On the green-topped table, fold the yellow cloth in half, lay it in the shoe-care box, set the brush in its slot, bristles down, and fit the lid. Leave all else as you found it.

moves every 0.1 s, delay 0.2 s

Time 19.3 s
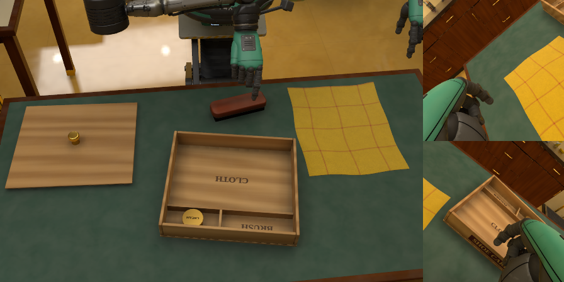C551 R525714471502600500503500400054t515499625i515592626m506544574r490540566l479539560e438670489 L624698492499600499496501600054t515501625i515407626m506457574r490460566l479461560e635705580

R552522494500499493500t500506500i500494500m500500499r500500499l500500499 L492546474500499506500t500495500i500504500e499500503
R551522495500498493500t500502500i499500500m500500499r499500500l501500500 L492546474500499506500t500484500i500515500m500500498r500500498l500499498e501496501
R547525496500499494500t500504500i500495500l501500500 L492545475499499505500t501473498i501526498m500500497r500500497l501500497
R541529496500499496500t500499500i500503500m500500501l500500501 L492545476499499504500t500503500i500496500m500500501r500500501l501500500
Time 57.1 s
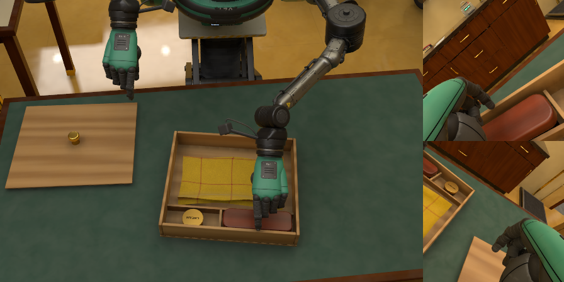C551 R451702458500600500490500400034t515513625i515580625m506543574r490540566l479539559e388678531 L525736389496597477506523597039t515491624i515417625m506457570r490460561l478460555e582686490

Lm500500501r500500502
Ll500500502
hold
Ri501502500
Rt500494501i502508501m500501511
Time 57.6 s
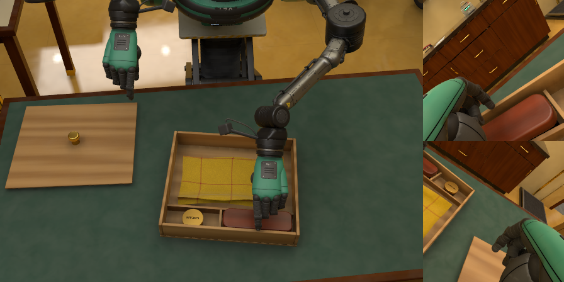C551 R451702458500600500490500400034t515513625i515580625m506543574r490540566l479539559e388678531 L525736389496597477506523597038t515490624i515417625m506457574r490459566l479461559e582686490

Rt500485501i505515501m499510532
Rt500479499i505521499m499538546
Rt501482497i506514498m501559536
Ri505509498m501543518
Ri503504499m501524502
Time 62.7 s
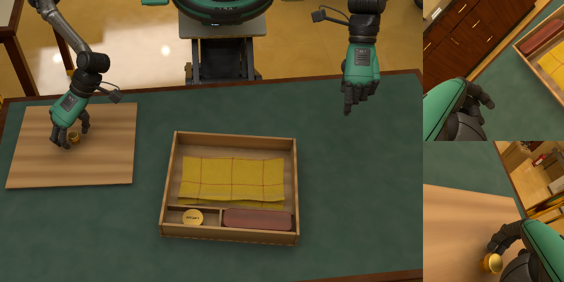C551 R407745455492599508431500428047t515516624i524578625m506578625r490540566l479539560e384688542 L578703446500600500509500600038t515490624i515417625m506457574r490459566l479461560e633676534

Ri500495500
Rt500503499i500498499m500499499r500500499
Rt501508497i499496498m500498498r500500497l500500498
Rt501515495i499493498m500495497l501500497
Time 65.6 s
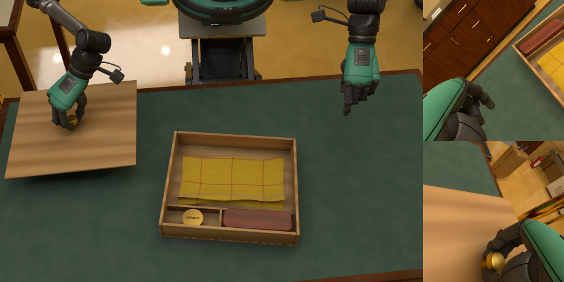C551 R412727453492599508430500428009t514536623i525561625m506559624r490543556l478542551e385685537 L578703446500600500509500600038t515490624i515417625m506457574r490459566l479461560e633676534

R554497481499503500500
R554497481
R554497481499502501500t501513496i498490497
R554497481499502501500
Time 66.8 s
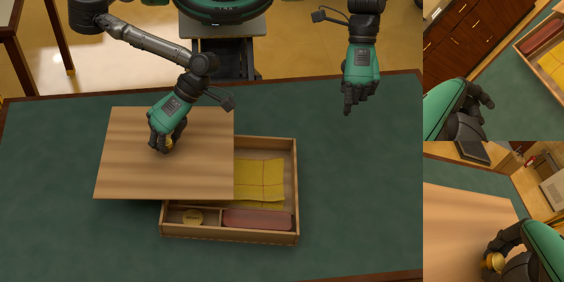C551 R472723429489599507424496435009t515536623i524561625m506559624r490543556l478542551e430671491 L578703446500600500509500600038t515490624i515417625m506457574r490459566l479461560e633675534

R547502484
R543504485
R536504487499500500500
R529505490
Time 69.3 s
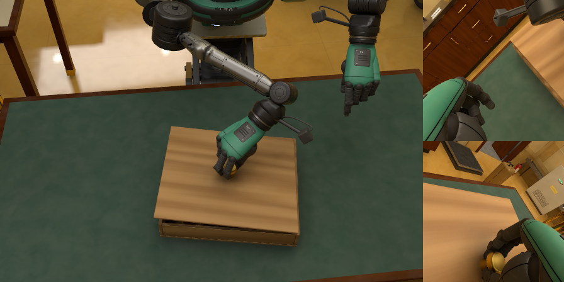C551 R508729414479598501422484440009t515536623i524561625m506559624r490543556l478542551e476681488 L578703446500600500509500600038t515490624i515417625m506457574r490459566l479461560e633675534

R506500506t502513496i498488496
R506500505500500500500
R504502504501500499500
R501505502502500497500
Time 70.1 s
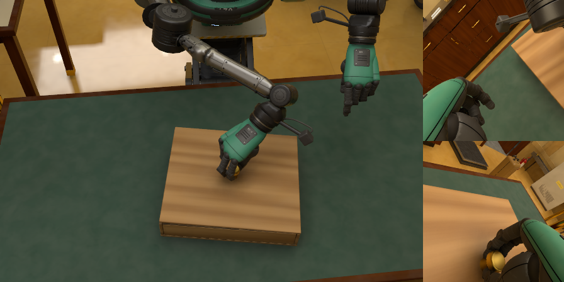C551 R511733416484599505421490440009t515537623i525561625m507560624r490543556l478542551e476682488 L578703446500600500509500600038t515490624i515417625m506457574r490459566l479461560e633675534

R500501501
hold
hold
Rt502509497i498491497m499495498
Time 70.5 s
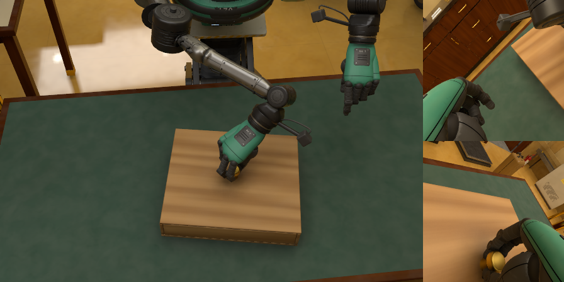C551 R511734416486599506421493439009t515536623i525561625m507559624r490543556l478542551e475683488 L578703446500600500509500600038t515490624i515417625m506457574r490459566l479461560e633675534

Rt501503499i499497499m500498499
Rt500499500i500501500m500501500
Rt500499500m501502500
Rt500498500i500502500m500502500
Rt500497500i500503500m500502500
Rt500492501i500506500m500506500r500499501l500499501
Rt500483501i500514500m500513500r500500503
R500500500t500474501i499519500m500516500r500498505l500499504
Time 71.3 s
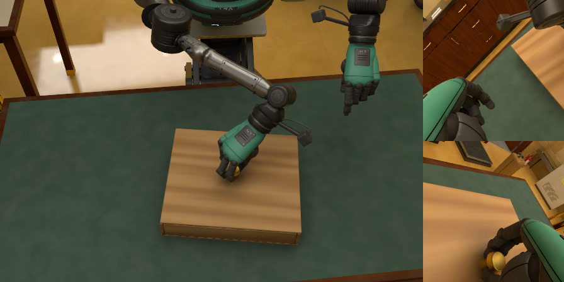C551 R511734416486599506421493439014t515535622i525563625m507563625r490543556l478541551e475683487 L578703446500600500509500600038t515490624i515417625m506457574r490459566l479461560e633675534

R500499500t501466500i499518500m500518500r500499503
R501498500t501465499i499515501m500516501r500497504l501499506
R500495501t501471497r500498504
R500487501t503483497l501499504
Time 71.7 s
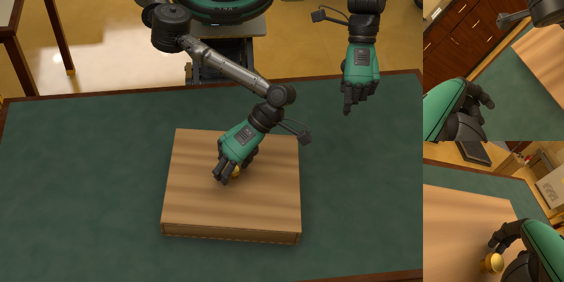C551 R511733416486599506421493439062t515507624i524585625m507583625r490541561l478540555e475683488 L578703446500600500509500600038t515490624i515417625m506457574r490459566l479461560e633675534

R498477501t500507502r500500502
R495469506499498499500t498514503
R489466513499495497500t498515503i500499500r500501501
R481465521499491495500
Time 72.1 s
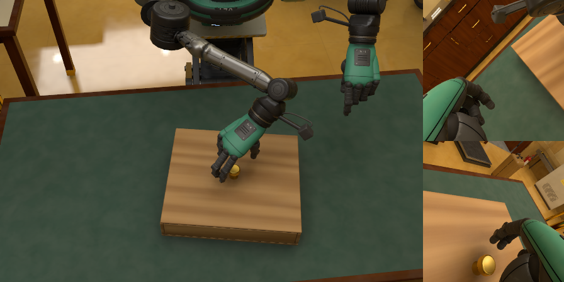C551 R510727417486599506421493438084t516491623i524591626m507590626r490539565l479539559e475680488 L578703446500600500509500600038t515490624i515417625m506457574r490459566l479461560e633675534

R474466529499488494500e433472500
R471468534499487493500e430466509
R471470535499487493500t500501500e436470514
R477477529500489494500
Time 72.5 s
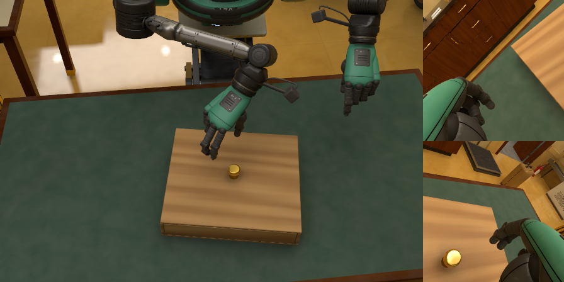C551 R503714426493600502430496429073t515502625i524591626m507590626r490540566l479539560e455671486 L578703446500600500509500600038t515490624i515417625m506457574r490459566l479461560e633675534

R485485519500492496500
R493492509
hold
hold
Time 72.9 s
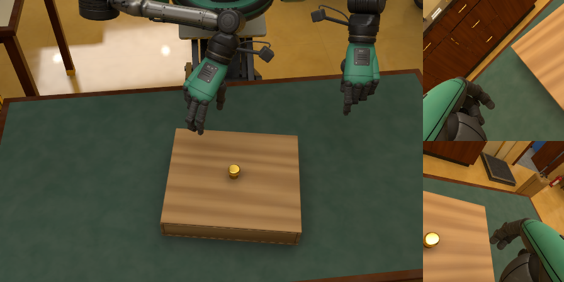C551 R496706435500600500440500420072t515503625i524590626m507590626r490540566l479539560e435663492 L578703446500600500509500600038t515490624i515417625m506457574r490459566l479461560e633676534

hold
hold
hold
hold
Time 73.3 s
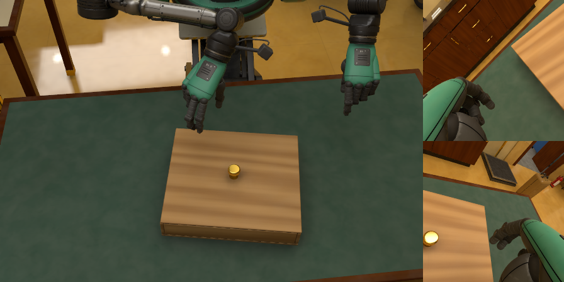C551 R496705436500600500440500420072t515503625i524590626m507590626r490540566l479539560e433662492 L578703446500600500509500600038t515490624i515417625m506457574r490459566l479461560e633676534

hold
hold
hold
hold
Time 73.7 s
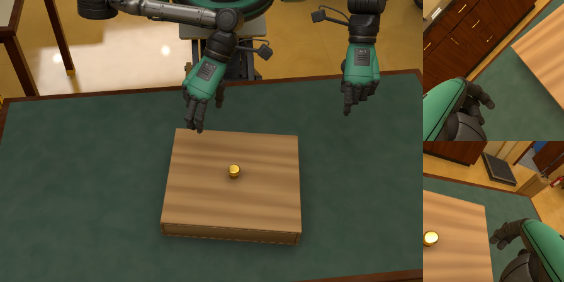C551 R496705436500600500440500420072t515503625i524590626m507590626r490540566l479539560e433663492 L578703446500600500509500600038t515490624i515417625m506457574r490459566l479461560e633676534

hold
hold
hold
hold
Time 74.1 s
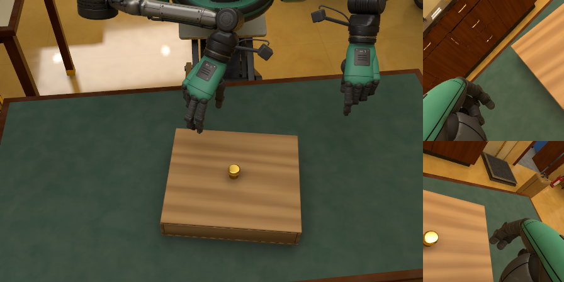C551 R496705436500600500440500420072t515503625i524590626m507590626r490540566l479539560e433663492 L578703446500600500509500600038t515490624i515417625m506457574r490459566l479461560e633676534

done
